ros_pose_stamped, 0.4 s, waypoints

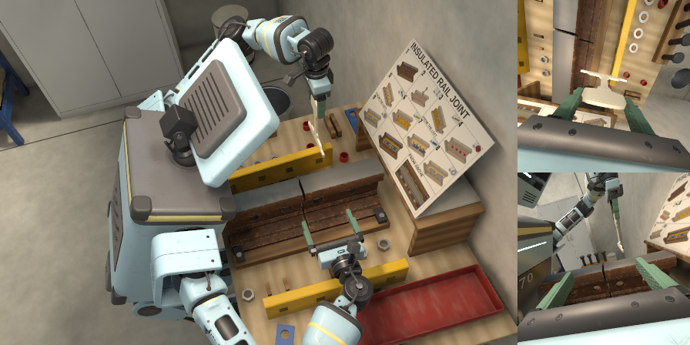R 418 -181 276, 0 100 0, 100 0 0, 110. L 498 145 367, -1 -1 -100, 0 100 -1, 72. Base. Camera 216 -765 1316, 5 61 -79, 96 -24 -12
right_pose: {position: {x: 0.4181, y: -0.1811, z: 0.2760}, orientation: {x: -0.500, y: -0.498, z: -0.500, w: 0.502}}
right_gripper: {position: 0.1100}
left_pose: {position: {x: 0.4977, y: 0.1448, z: 0.3670}, orientation: {x: -0.001, y: -1.000, z: 0.005, w: 0.004}}
left_gripper: {position: 0.0720}
base: {forward: 0.0000, left: 0.0000, turn_left: 0.000}

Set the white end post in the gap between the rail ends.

right_pose: {position: {x: 0.4181, y: -0.1813, z: 0.2764}, orientation: {x: -0.500, y: -0.499, z: -0.500, w: 0.501}}
left_pose: {position: {x: 0.4150, y: 0.0112, z: 0.3849}, orientation: {x: 0.004, y: -1.000, z: 0.008, w: 0.007}}
left_gripper: {position: 0.0580}
